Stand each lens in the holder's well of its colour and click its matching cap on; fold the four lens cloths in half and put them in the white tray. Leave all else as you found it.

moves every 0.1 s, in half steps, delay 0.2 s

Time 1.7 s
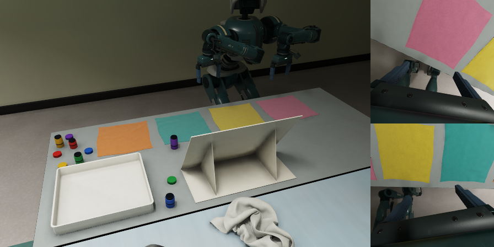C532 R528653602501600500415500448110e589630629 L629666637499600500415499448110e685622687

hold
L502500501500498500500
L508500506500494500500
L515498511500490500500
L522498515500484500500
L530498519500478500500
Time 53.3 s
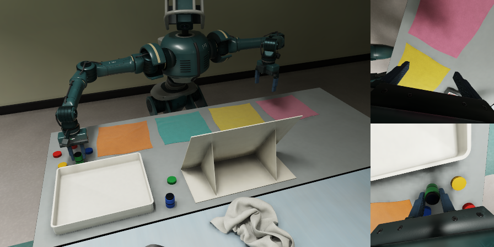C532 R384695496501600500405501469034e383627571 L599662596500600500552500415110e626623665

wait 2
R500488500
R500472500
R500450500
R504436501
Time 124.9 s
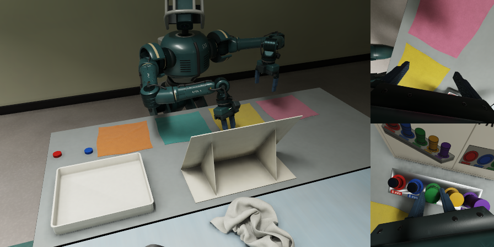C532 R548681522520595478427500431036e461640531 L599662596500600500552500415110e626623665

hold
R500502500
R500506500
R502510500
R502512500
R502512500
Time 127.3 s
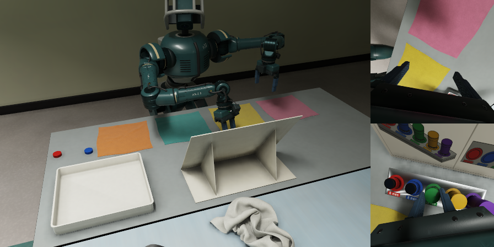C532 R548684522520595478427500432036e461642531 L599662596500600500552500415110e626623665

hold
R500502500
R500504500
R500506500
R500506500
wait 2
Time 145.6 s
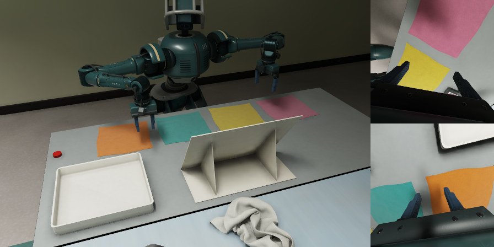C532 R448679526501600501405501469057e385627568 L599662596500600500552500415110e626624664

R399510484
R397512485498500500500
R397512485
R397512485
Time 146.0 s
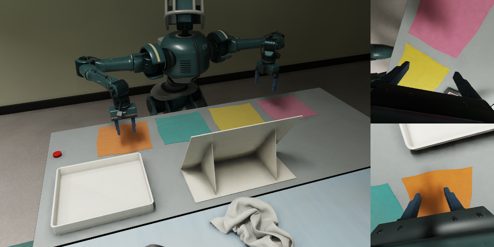C532 R427681523501600500405501469057e379622582 L599662596500600500552500415110e626624664

R399512484
R395512485e493494529
R395512485e495500520
R395512485e497504511
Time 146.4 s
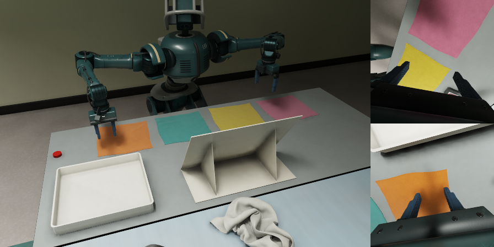C532 R405684519501600500405501469057e377620589 L599662596500600500552500415110e626623665

R397512485
R397512485
R400512486
R401512484499500502500
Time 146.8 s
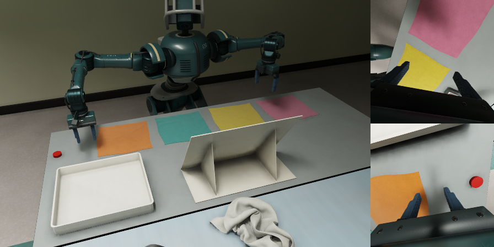C532 R383686515502600500405502469057e376620590 L599662596500600500552500415110e626623665

R405512485
R417510488
R429508489
R444506492
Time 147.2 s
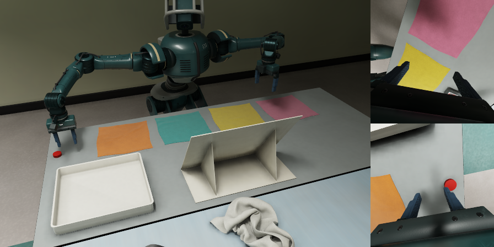C532 R363689512501600500405501469057e377622586 L599662596500600500552500415110e626623665

R461504491
R476502496
R489502499
hold
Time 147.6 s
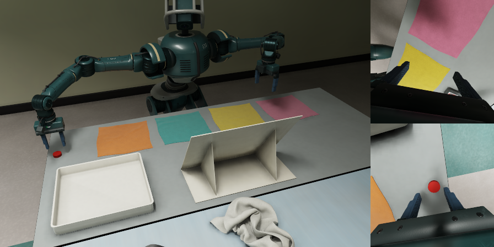C532 R354690510501600500405501469057e379624581 L599662596500600500552500415110e626623665

R500500498
hold
hold
R500510500500500500503
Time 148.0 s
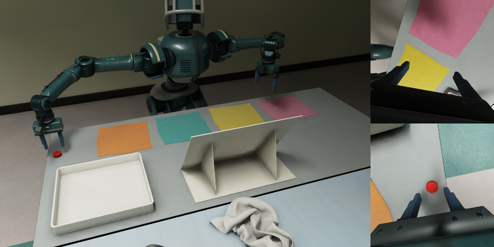C532 R354690510501600500405501469057e379624581 L599662596500600500552500415110e626623665

R500522500500500500497
R502530500
R502532500
R500532500
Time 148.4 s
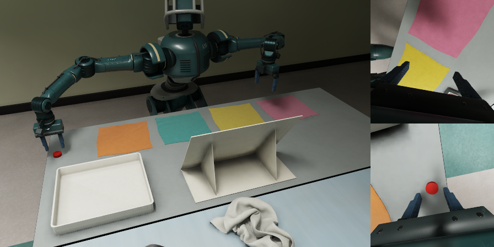C532 R354694510501600500405501469054e379624580 L599662596500600500552500415110e626623665

R498530500500502500500
R500524500
R500516500498500500503
R500510500
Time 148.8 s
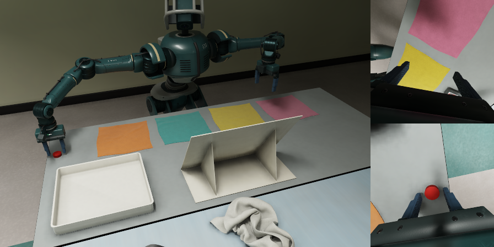C532 R354700510501600500405501470054e380625579 L599662596500600500552500415110e626623665

R500504502500500500495
hold
hold
hold
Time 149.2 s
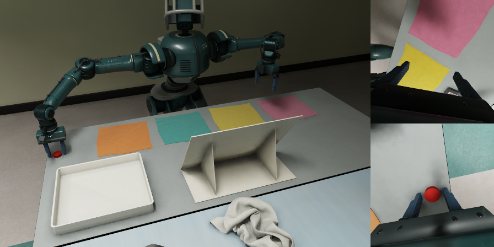C532 R354702510501600499405501469052e380625579 L599662596500600500552500415110e626623665

hold
R500500500500500500460
R500500500500500500460
R500500500500500500460
R500500500500500500490
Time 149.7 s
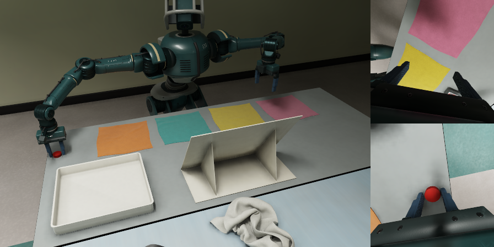C532 R354701510501600499405501469037e380625579 L599662596500600500552500415110e626623665

R500500498500500500490
R500500498500500500490
R500500500
hold
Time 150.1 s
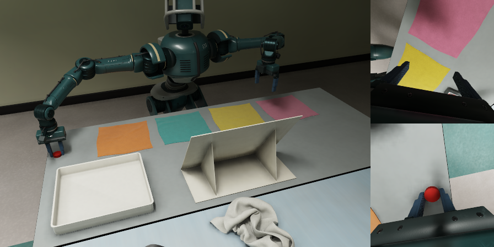C532 R354701510501600499405501469036e380625579 L599662596500600500552500415110e626623665

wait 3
R500486500
R500470500
R502448501
R513436501
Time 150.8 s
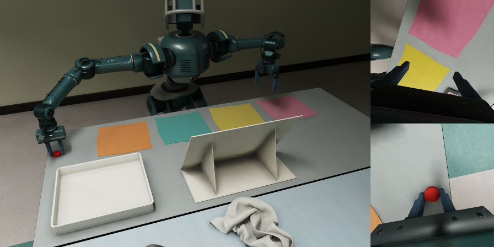C532 R354699510501600499405500469036e379625580 L599662596500600500552500415110e626623665

R543442508
R575458512e488490542
R595474515e490492540
R599488516
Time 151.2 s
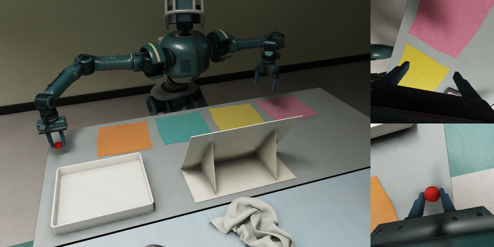C532 R362687512500600499405500469036e377622586 L599662596500600500552500415110e626623664

R603494517
R608494518
R608494518
R605496516
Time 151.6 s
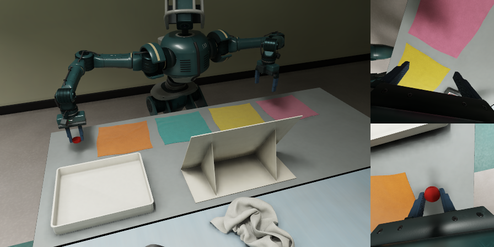C532 R384684516500600499405499469036e376619591 L599662596500600500552500415110e626623665

R605496516
R605496516501500498500
R603494517e504512476
R606494518
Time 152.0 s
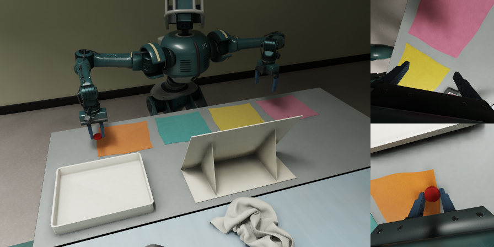C532 R405683520500600499405500469036e377619590 L599662596500600500552500415110e626623665

R605494516500500498500
R605496516
R605496516
R603494517
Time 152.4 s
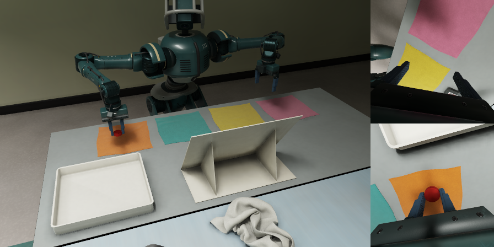C532 R428682524500600499405500470036e378622583 L599662596500600500552500415110e626623665

R603494517
R605494516
R605494516
R607494516
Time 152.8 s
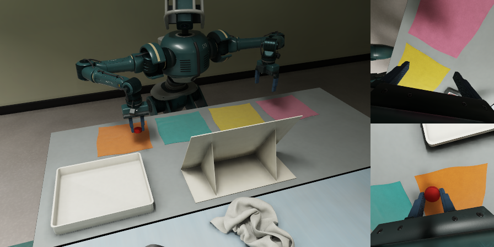C532 R449680528501600499405500470036e384626569 L599662596500600500552500415110e626623665

R604496513
R602496511
R601496509e580522426
R605496508e589518430
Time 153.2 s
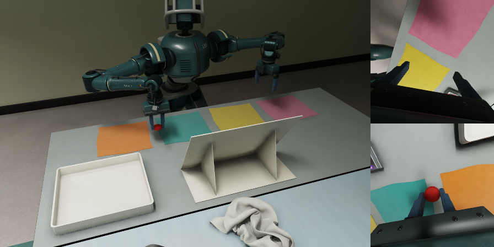C532 R471679532501600499405500470036e398634551 L599662596500600500552500415110e626623665

R604496504e595516437
R604500504e599516444
R604498502
R606496502
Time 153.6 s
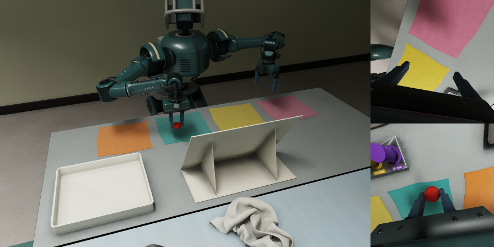C532 R493678533501600499405500470036e418637538 L599662596500600500552500415110e626623665

R607498500
R607500498
R602500495
R601500493
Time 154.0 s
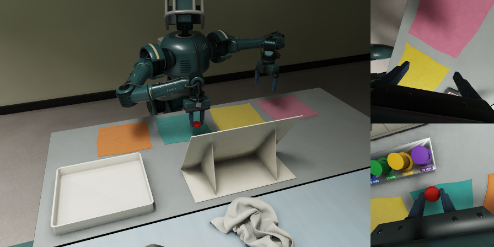C532 R516678534500600499405500470036e442639531 L599662596500600500552500415110e626624664

R605500492
R606500494
R603500492e599486514
R603500492e602482521
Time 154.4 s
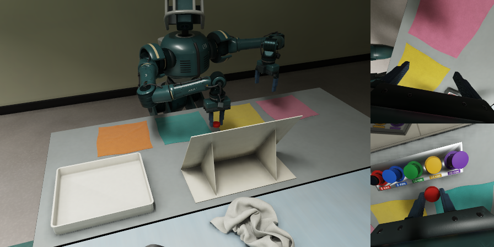C532 R538677533500600500405500470036e464639531 L599662596500600500552500415110e626624664

R603500492e598482529
R603502492
R596498490
R584500491
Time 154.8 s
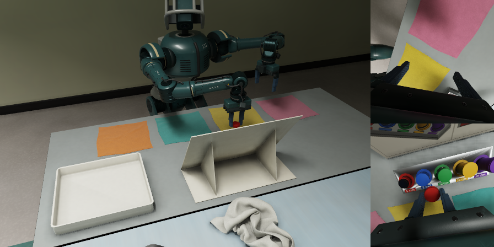C532 R560677533500600500405500470036e485635538 L599662596500600500552500415110e626623664

R564504492
R544512495
R526522496
R510530498500500500500
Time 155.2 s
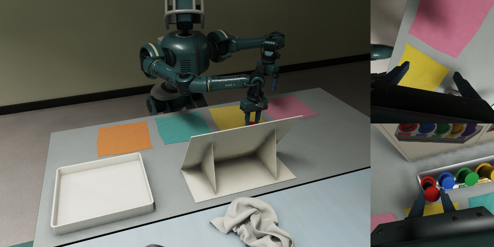C532 R574678532500600500405500470036e500633547 L599662596500600500552500415110e626623664

R501530498
R500524498
R500512500
hold
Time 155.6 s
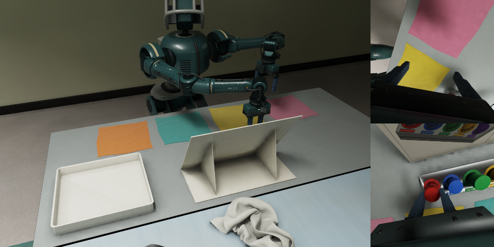C532 R576684532500600500405500470036e502635549 L599662596500600500552500415110e626623665

R500500500
hold
R500502500
R500506500
R500510500500498500500
R500512502
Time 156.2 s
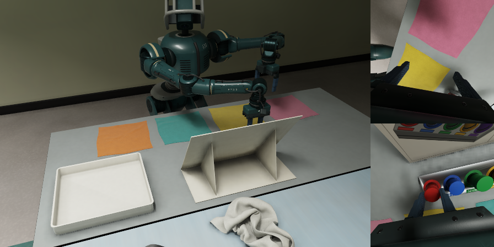C532 R576685532500600500405500470036e502636549 L599662596500600500552500415110e626623665

R500512502
hold
hold
hold
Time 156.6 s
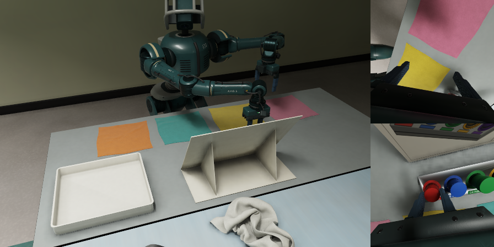C532 R576687532500600500405500469036e502637549 L599662596500600500552500415110e626623665

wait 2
R500506500
R500512500
R500516500
R500518500
R500518500
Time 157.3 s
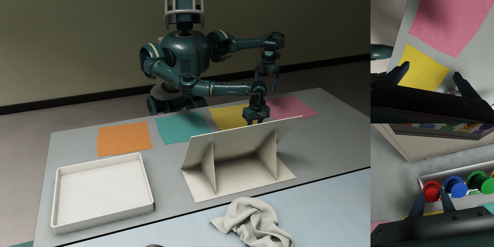C532 R576688532501600500405501469036e502637549 L599662596500600500552500415110e626623665

R500518500
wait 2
R500512500
R500506500
R500500500
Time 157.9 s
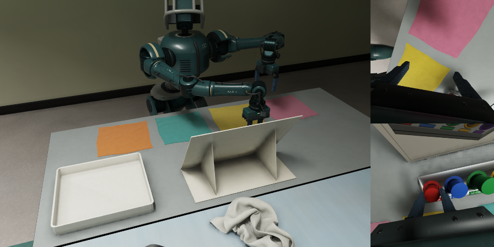C532 R576688532501600500405500469036e502637549 L599662596500600500552500415110e626623665

R500494500
hold
hold
hold
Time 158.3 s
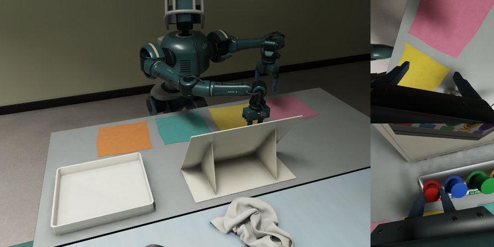C532 R576687532500600500405500469036e502637549 L599662596500600500552500415110e626623665

R500504500
R500508500
R500508500
hold
hold
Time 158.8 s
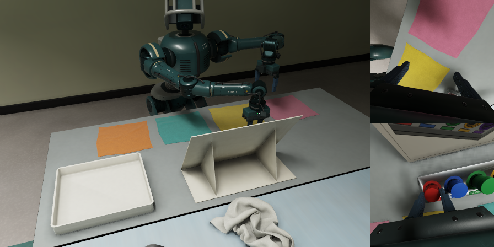C532 R576688532501600500405500469036e502638549 L599662596500600500552500415110e626623665

R500504500500500500514
R500502500500500500510
hold
hold
hold
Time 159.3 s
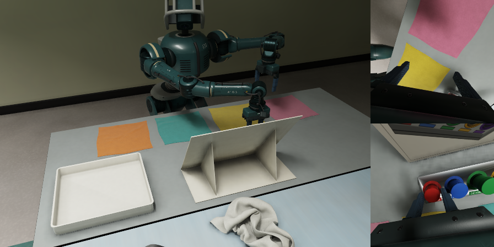C532 R576688532500600500405500469046e502638549 L599662596500600500552500415110e626623665

R500486500
R500470500
R500452506
R495444514500498500504e489468490 L498500500500500500497
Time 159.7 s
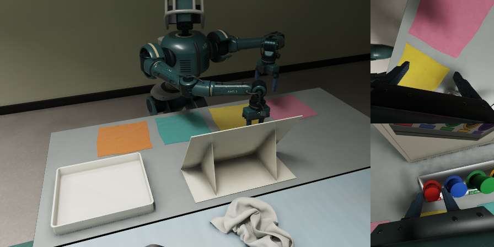C532 R576685532501600500405500469046e502636549 L599662596500600500552500415110e626623665

R484454519500488500500 L491504498
R472474520500478502500 L482510494500500500495
R468492519502470501500 L478512493
R467500517502468500500 L478512493500500500497
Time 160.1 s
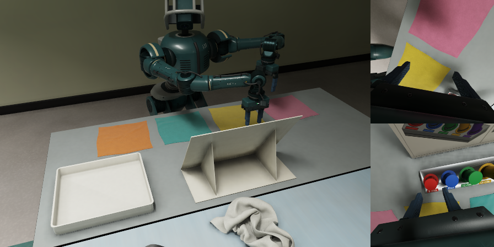C532 R573676535500600499408500461050e498632545 L598663596500600500553500415104e626624663

R465504517500468500500 L478512493
R463506518500466502500 L476514494500500500496
R465506517500466502500 L476514494
R467504515502468500500 L476512494500500500497
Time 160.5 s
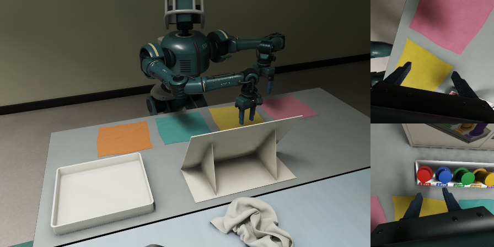C532 R565677539500600499420500440050e490634540 L593665594500600500553500415097e626624660

R465504515502468500500 L478512493
R463504516500466502505 L475514492500500500496
R465504517500466502500 L475514492
R465504517500466500500 L476512494500500500497e498498484
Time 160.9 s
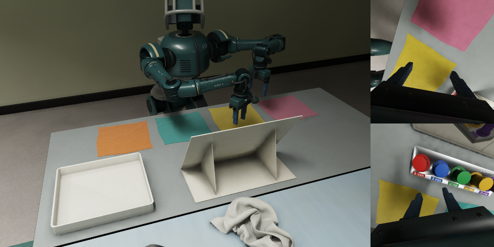C532 R558677542500600500437500422051e483636537 L588668593500600500553500415090e626625656

R465504517500466500500 L476512494e498496486
R465504515500468502500 L476512494500500500497
R465506515502468501500 L478514493
R463504518502466500500 L475514492500500500496
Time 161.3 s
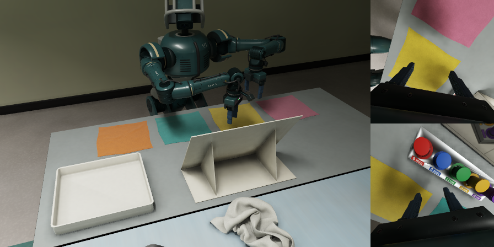C532 R550678545500600499458499409055e476637534 L583671591500600500553500415084e625625653

R463504518500466500500 L475512492
R465502517500466500500 L476512494500500500497
R467504515500468502500 L478512493
R467504515500468502505 L476512494500500500496
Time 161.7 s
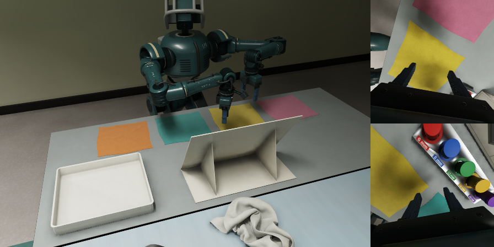C532 R542679549500600500482500402055e469639532 L577674590500600500553500415077e624626648

R465504517500468502500e469496493 L476514494
R463504518502466500500 L476514494500500500497
R463504518502466500500 L476512494
R463504516500466500500 L475512492500500500497
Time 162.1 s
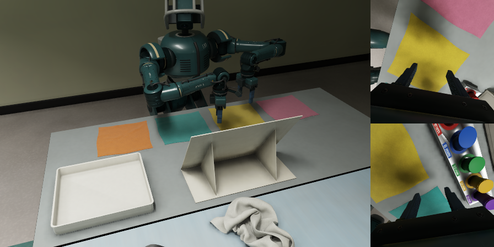C532 R535680552500600500506500400060e463638531 L572676588500600500553500415070e623627643

R465502515500468502500 L476514494
R467504517500468502500 L478512493498500500497
R467504517500468500500 L478512493
R467504515500468500500 L478512493
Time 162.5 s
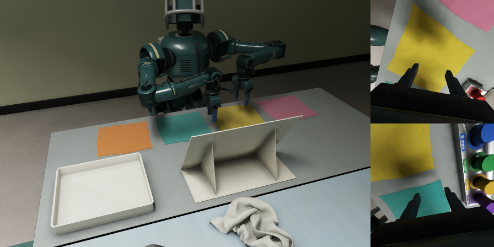C532 R527681555500600500530500405060e457639531 L567679587500600500553500415064e621628639

R472502511500474500500 L480510495
R478502510502480501500 L486508495500500500497
R484502508502484501500 L489506497
R487502505500488500500 L493504496
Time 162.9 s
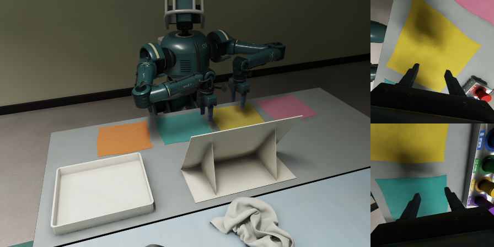C532 R521681558500600500548500412060e452640531 L563681586500600500553500415061e619630635

R493500504 L496502499
R499500502500498500500
hold
hold
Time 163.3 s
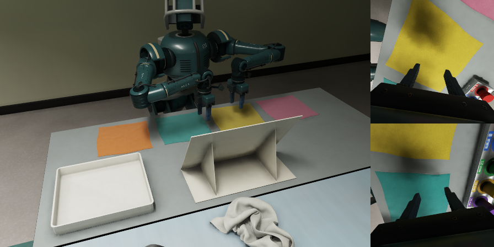C532 R520682559500600500553500415060e450640531 L562682585500600500553500415061e619630634

hold
B500501499
B500505497
B499510493
B498515489
L500500500 B498519485
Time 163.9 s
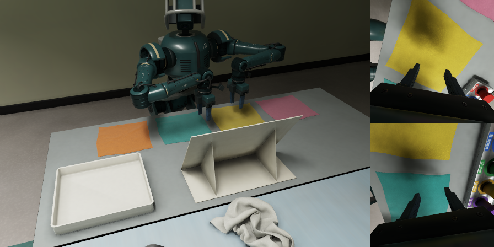C532 R520682559500600500552500415060e451640532 L563682586500600500552500415061e620630634

B498524481
B497528479
B497531477
B497534474
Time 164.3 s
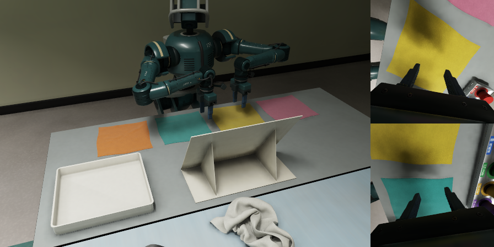C532 R524682564500600500547500412060e452640540 L567682588500600500548500412061e627630633

B497536472
B496538471
B496538471
B497538471
